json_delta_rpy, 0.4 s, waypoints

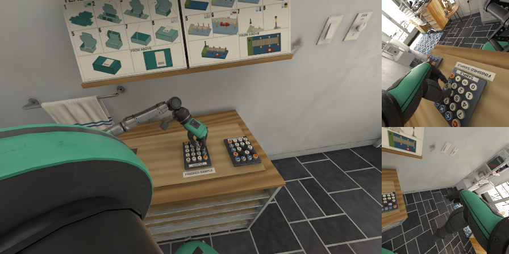R 482 -73 1281, 0 0 -100, 100 0 0, 96, tips 15 -12 123, 21 106 124, 4 106 125, -13 107 122, -28 104 102. L 409 333 827, -1 1 -100, -29 96 1, 5, tips 15 -33 124, 15 -62 125, 7 -45 63, -10 -42 56, -22 -42 51. Base. Head 43 34. Camera 130 60 1282, 51 56 -65, 67 -73 -10

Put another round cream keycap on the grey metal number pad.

{"right": {"position": {"x": -0.3, "y": 0.3, "z": 0.0}}, "left": {"position": {"x": 107.9, "y": -110.9, "z": -5.3}, "rotation": {"roll": -0.3, "pitch": -0.9, "yaw": -10.4}, "grip": 0.00, "thumb": {"thumb_x": 0.9, "thumb_y": -9.4, "thumb_z": -2.8}, "index": {"index_x": 1.2, "index_y": 10.0, "index_z": -3.1}, "middle": {"middle_x": -0.1, "middle_y": 0.6, "middle_z": 0.6}, "ring": {"ring_x": -0.2, "ring_y": -0.3, "ring_z": -0.3}, "little": {"little_x": 0.7, "little_y": 0.0, "little_z": 0.6}}, "base": {"forward": -0.1, "left": 0.0, "turn_left": 0.0}}
